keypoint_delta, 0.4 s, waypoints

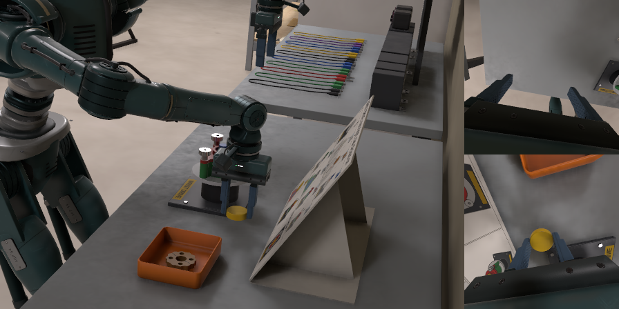R 65 673 1406, -1 100 0, -97 -1 26, 43. L 125 479 1923, 0 100 0, -27 0 -96, 110. Base. Camera 1540, 3 37 93, 100 -8 0

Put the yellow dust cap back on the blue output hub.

R496393512493499505508500497 L500500500 B500500500
